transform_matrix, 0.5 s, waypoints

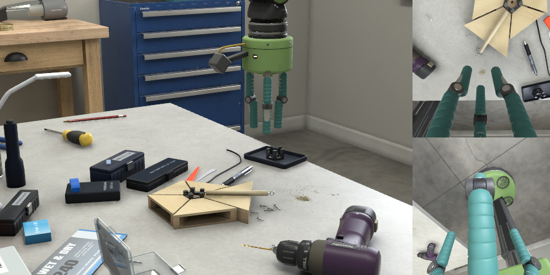R 408 -70 1075, 0 0 -100, 0 -100 0, 102. L 336 564 919, 0 0 -100, 89 45 0, 34. Camera -507 1159 1192, 84 -47 -28, -50 -87 -1
right matrix: 1.000 0.000 0.000 0.408 0.000 -1.000 0.001 -0.070 0.000 -0.001 -1.000 1.075; gripper: 0.102
left matrix: -0.454 0.891 0.001 0.336 0.891 0.454 0.001 0.564 0.000 0.001 -1.000 0.919; gripper: 0.034

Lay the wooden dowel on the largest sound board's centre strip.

done
